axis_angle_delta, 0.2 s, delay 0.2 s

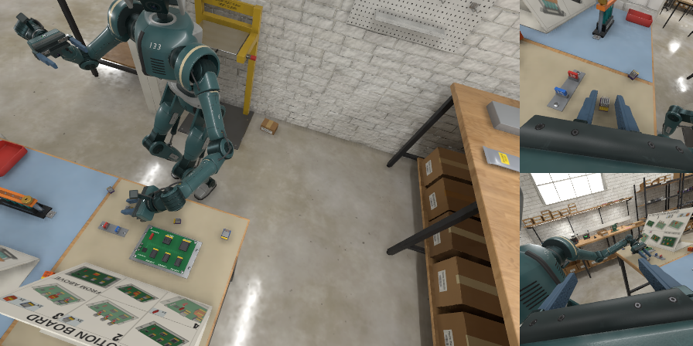R 369 -96 277, -15 99 -7, 99 15 -4, 110. L 549 388 33, 47 -69 -56, -83 -55 -1, 32. Base. Camera 618 903 888, -49 -27 -83, -64 75 13

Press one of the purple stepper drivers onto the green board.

right position: 0.0 0.0 0.0
left position: 0.1 -0.2 -0.6; rotation: 0.07 0.99 -0.11 0.1
